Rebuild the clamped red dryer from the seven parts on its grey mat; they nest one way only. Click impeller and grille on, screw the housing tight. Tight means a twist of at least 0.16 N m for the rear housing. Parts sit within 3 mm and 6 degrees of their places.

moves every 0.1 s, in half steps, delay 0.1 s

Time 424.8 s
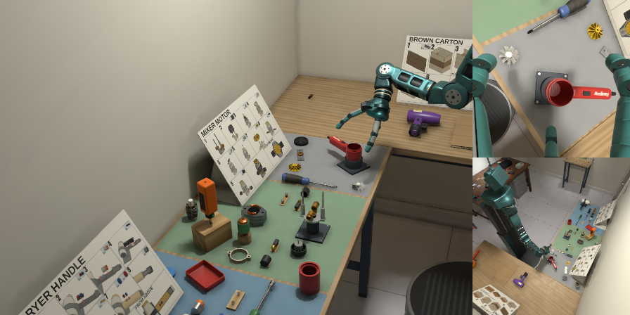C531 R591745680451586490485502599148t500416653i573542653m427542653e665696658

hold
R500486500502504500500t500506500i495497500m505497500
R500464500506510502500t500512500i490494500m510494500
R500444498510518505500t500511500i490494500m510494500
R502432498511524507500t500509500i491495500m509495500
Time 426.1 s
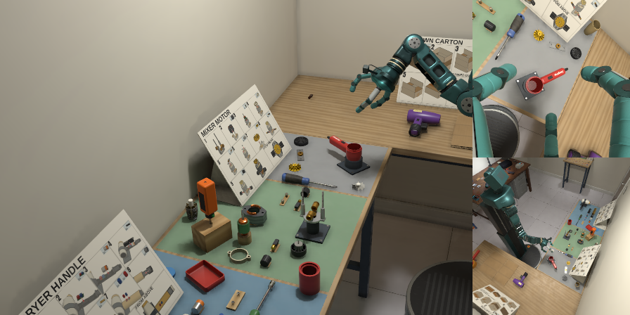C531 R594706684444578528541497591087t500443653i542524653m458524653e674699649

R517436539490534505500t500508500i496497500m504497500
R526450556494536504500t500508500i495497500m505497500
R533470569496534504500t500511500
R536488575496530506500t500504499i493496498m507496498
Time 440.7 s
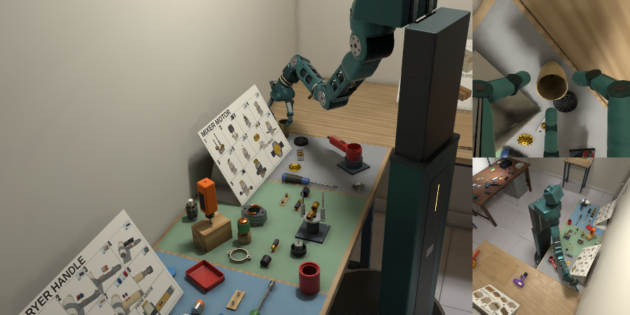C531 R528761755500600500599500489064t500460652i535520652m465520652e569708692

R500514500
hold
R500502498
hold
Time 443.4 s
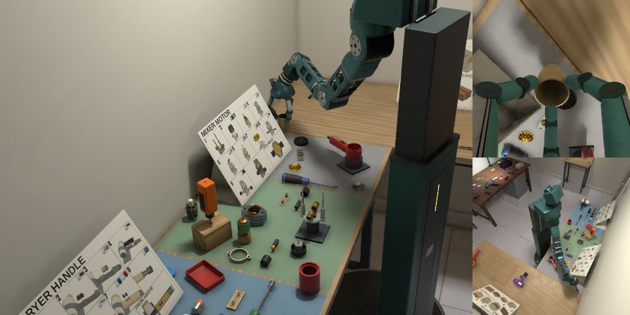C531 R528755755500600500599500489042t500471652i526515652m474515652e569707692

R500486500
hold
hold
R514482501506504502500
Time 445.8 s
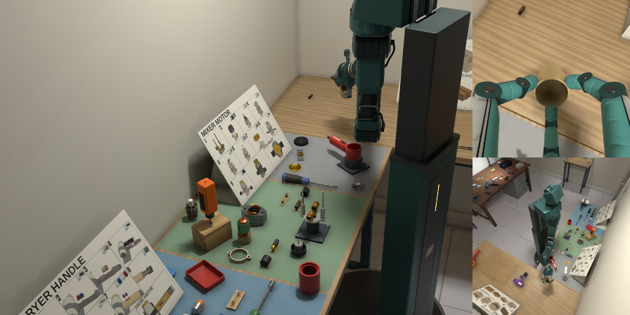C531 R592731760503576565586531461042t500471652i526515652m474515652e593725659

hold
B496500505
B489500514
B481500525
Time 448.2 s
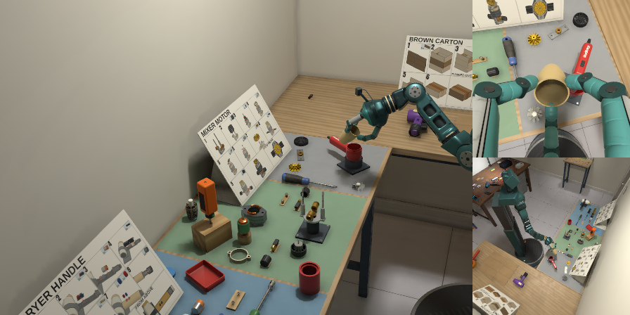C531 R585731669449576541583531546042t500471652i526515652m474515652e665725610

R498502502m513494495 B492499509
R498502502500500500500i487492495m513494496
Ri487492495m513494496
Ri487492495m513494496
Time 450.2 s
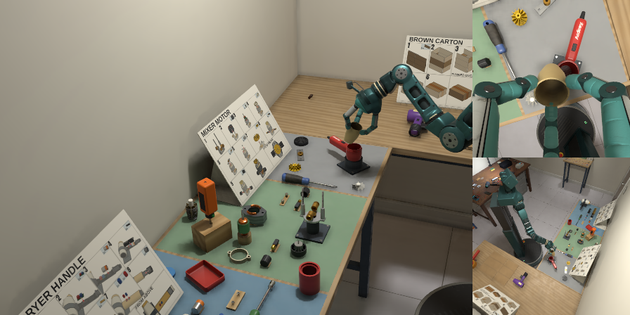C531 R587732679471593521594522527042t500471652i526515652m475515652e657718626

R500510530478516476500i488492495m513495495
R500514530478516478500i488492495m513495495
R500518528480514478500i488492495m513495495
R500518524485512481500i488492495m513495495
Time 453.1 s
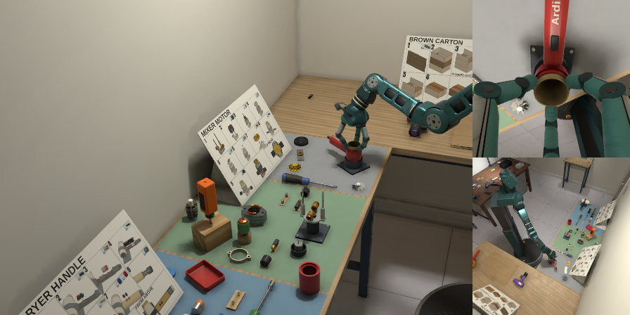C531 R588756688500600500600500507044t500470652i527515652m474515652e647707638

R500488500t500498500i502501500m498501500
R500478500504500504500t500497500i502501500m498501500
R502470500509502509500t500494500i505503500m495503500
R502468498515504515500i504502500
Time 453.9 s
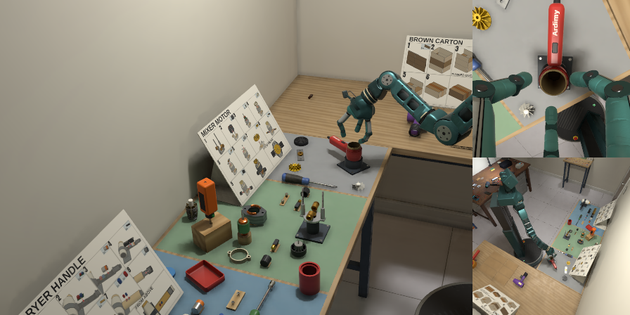C531 R588745689481597518598518505058t500463652i532519652m468519652e653714631

R502472498524506528500
R500472500524506528500
R498474500524504526500
R496474502522504526500
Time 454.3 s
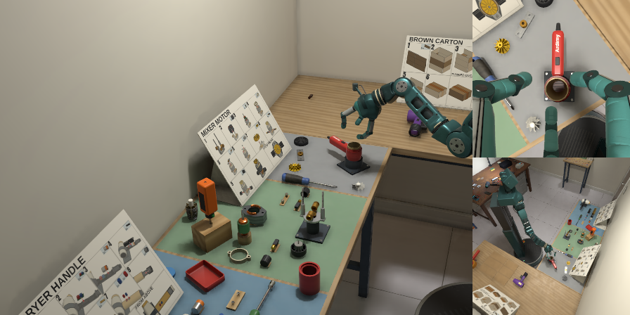C531 R588738689464586536593537505058t500462652i532519652m468519652e661721622

R492480505518504522500
R487490509515502517500
R487496507509500511500
R494500504
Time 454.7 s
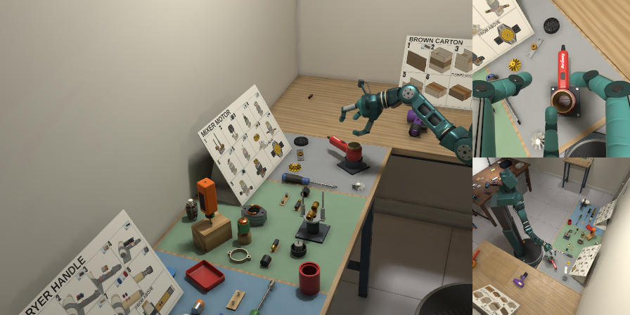C531 R585734690452575547586549509058t500462652i532519652m468519652e665723616

hold
hold
hold
B502500501
B508500502
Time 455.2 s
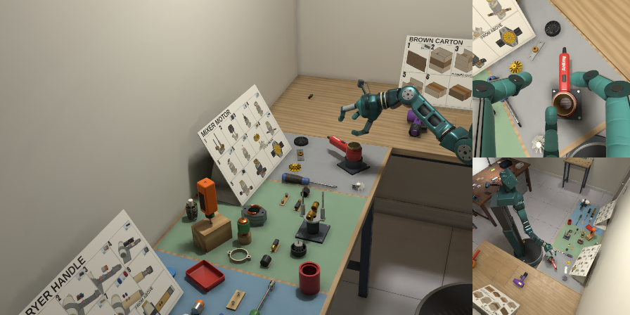C531 R585734691452574547586550510058t500462652i532519652m468519652e666723616

B517500505
B527500509
B535501513
B543501516
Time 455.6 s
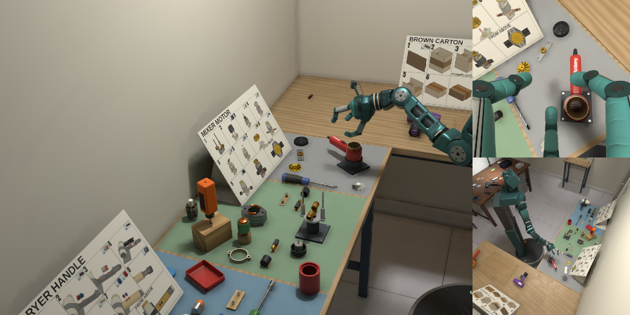C531 R576734687451574546586550511058t500462652i532519652m468519652e659723614

B550501516
B556501517
B561501519
B565501520
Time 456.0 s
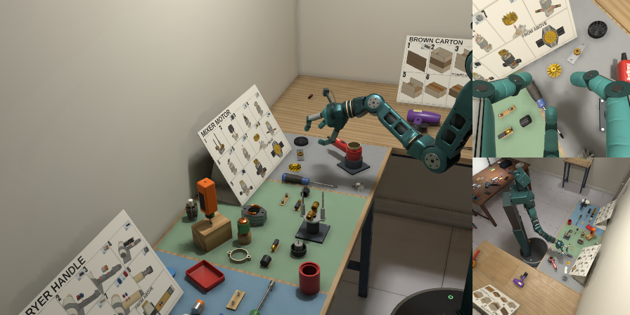C531 R549734676449574544585550515058t500462652i532519652m468519652e638723607

R496502498 B567502520
B569502521
B570501520
B569501519
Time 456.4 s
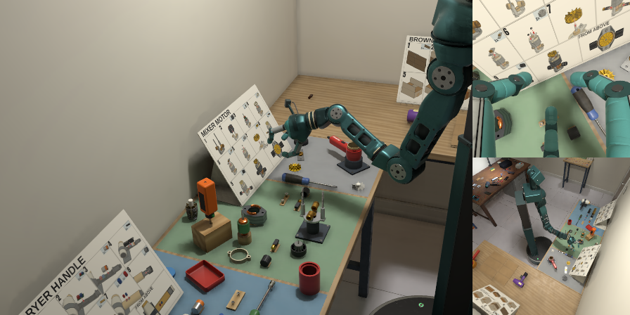C531 R515735659446574541584550521058t500462652i532519652m468519652e609723596

B566501520
B563501519
B559501518
B553501516
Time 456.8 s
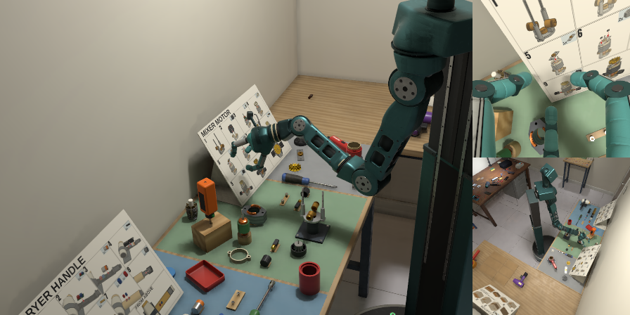C531 R484735641444574538583550525058t500462652i532519652m468519652e581724584

B546501514
B539501511
B531501509
B522501505
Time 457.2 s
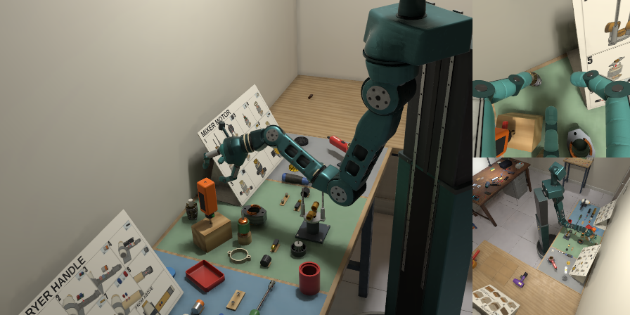C531 R464735627443574535582550529058t500462652i532519652m468519652e562724574

B513500502
hold
hold
hold
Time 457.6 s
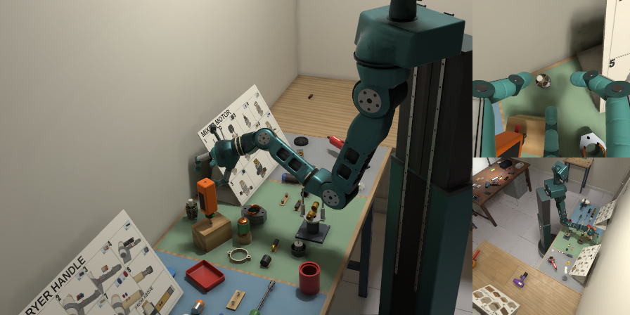C531 R459735624442574535582550529058t500462652i532519652m468519652e556724571

hold
R498500500
hold
hold
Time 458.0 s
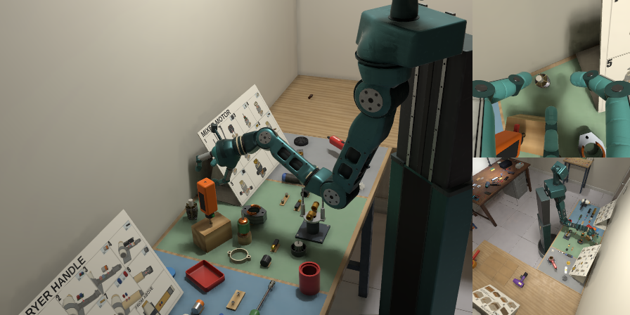C531 R460734625442574535581550529058t500462652i532519652m468519652e556723571

hold
R480498498494502502500t500503500i497498500m502499500
R456500499486504503500t500509500i492495500m507496500
R442506497478506504500t500511500i490494500m509495500
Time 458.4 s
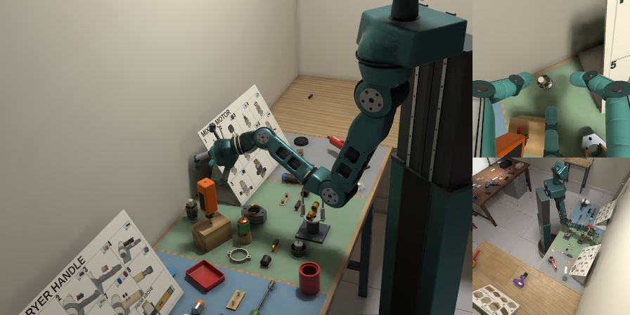C531 R457734624442575533581552527056t500464652i531518652m468518652e555723572

R440514497471508506500t500507500i494497500m506496500
R452530498467508505500t500503499i495497498m504497499
R466546499465508505500t500501500i498499500m501500500
R476556500467508505500
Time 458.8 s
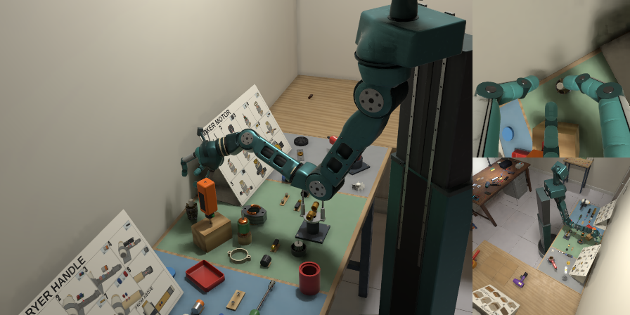C531 R444741624441579517581559507037t500473652i522513651m476514652e545719577

R480556500472508504500t500504499i495497499m505497499
R484550501480506502500t500501501i499500501m501500501
R488540501486506501500t500501500i498499500m501499500
R494524500t500505499i494496498m505497498
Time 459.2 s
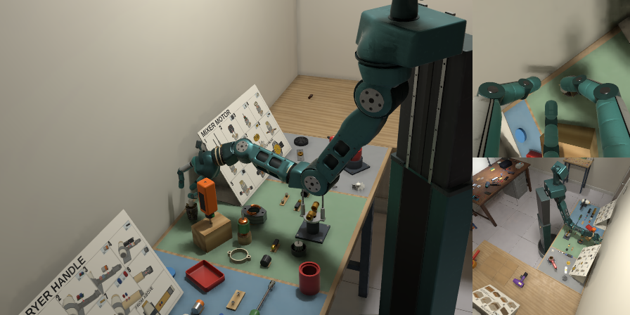C531 R441751623440580507580560495033t500475652i520512652m478513652e543717579

R500508498498500500500t500501500i501501500m501500500
Rm500500501
Rt500497501
R500500500
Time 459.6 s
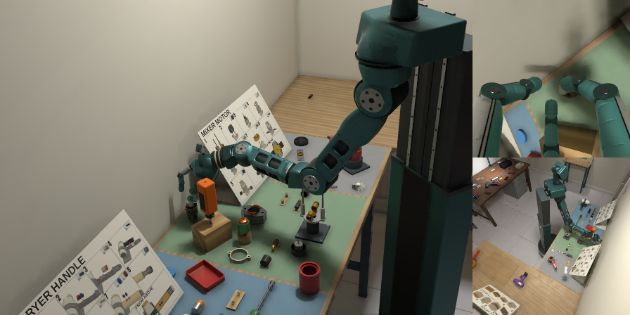C531 R441753623440580505579560493032t500476652i521512652m479512652e542716580

R498502504
R495504510
R493504511
R495506512
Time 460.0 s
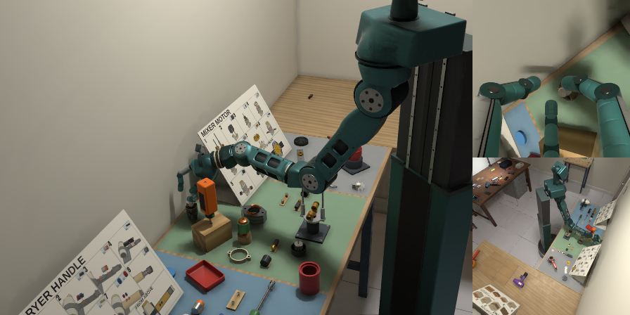C531 R440754625440580505580560493033t500475652i521512652m478512653e542716580

R498514506
R500524502
R500526500
R500522500
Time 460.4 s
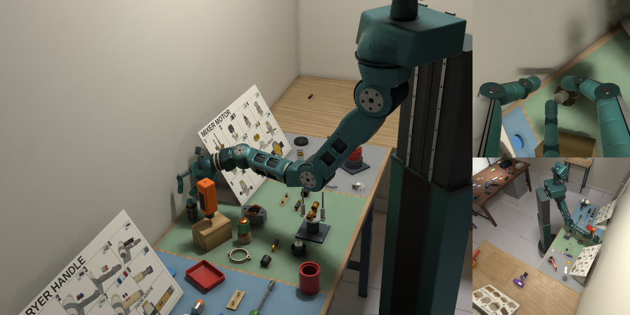C531 R439757626440580505580560493033t500475652i521512652m478512653e540715582

R500512500
hold
hold
Ri497499500m503499500
hold
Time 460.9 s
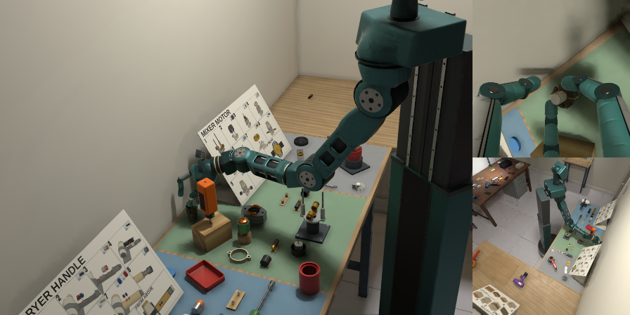C531 R439760626440580506580560493033t500475652i521512652m478512653e540715582

hold
Ri497499500m503499500
hold
Ri497499500m503499500
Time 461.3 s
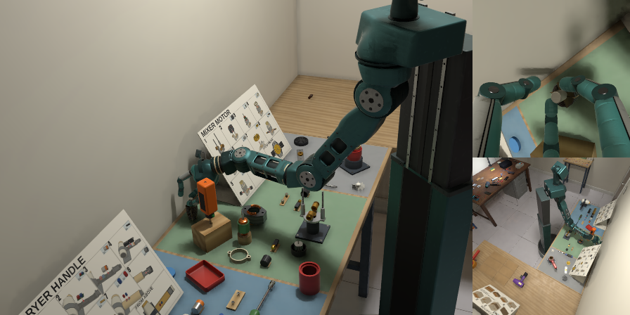C531 R439760626440580505580560493028t500475652i518510652m482511653e540715582

Ri497499500m503499500
hold
Ri497499500m503499500
hold
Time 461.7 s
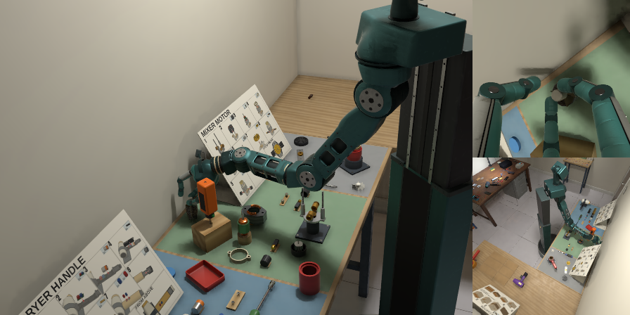C531 R439760626440580505580560493025t500475652i516509652m484509653e540715582

Ri497499500m503499500
hold
R502500498
R512496495i497499500m503498500
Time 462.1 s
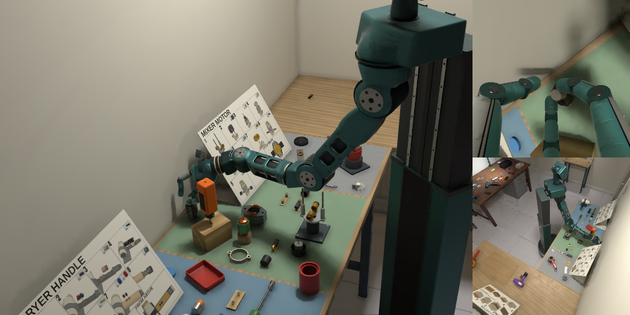C531 R439760626440580506580560493023t500475652i515509653m485509653e540715582

R523494490
R529496486
R531498484
R529504486
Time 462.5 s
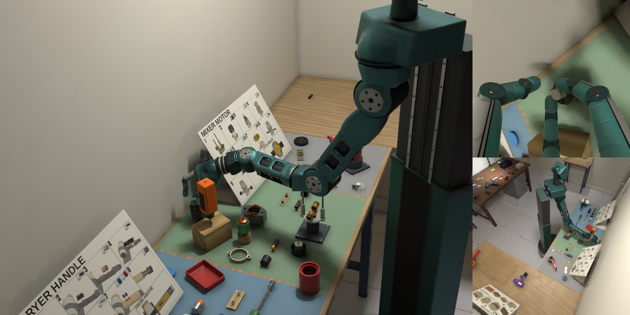C531 R444759623440580506580560493023t500475652i515508654m485509654e544717579

R523506488
R513504493
hold
hold
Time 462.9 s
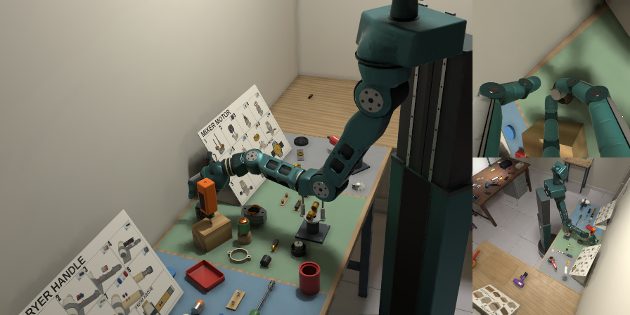C531 R448760621440580506579560493023t500475652i514508654m485509654e549720576

Ri498499499m502499499
Ri499500500m501500500
Ri501500500m499500500
Rt500498500i502501500m499501500
Rt500497500i502501500m498501500
Rt500496500i503502500m498501500
Rt500494500i506503499m494503499
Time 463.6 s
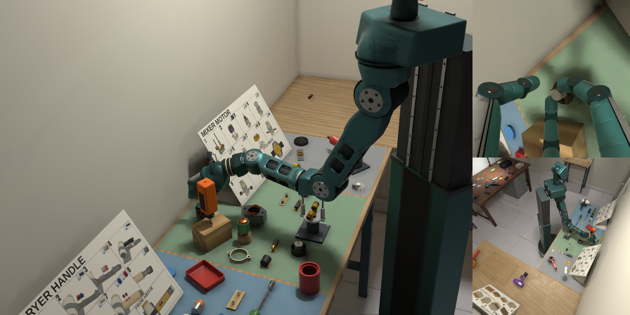C531 R448760621440580505580560493027t500473652i516509654m483510655e549720576

Rt500496500i508505499m492505498
Rt500499500i506504499m494504498
Rt500503500m497502499
R500498500t500504500
